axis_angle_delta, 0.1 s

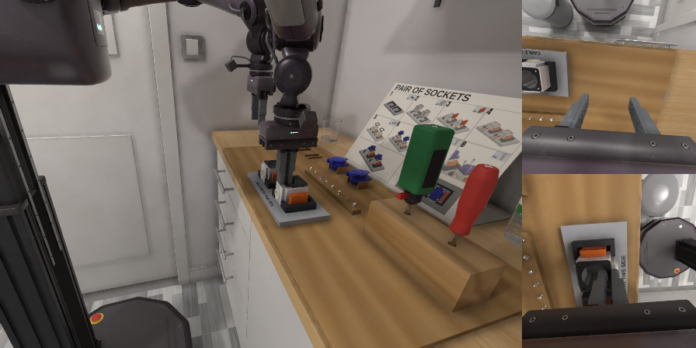R 467 -224 82, 0 -1 -100, -100 5 0, 7. L 509 54 151, -1 0 -100, 8 100 0, 60. Base. Camera 220 -673 317, 36 84 -41, 93 -37 5

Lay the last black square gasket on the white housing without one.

right position: -0.1 0.1 0.0; rotation: 0.51 -0.86 0.01 0.5; gripper: 1.9
left position: 0.0 0.0 0.0
base: 0.0 0.0 0.0
